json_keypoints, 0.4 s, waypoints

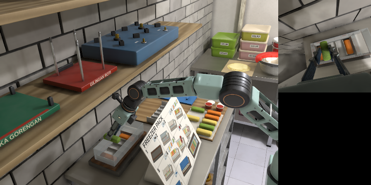R 739 165 155, 50 5 -86, 1 -100 -5, 30. Base. Camera 169 881 825, 45 -77 -46, -87 -48 -5
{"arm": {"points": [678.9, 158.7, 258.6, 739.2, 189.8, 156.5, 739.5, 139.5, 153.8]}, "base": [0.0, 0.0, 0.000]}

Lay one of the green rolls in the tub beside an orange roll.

{"arm": {"points": [682.4, 156.7, 230.7, 740.5, 177.0, 127.2, 740.6, 156.3, 125.3]}}
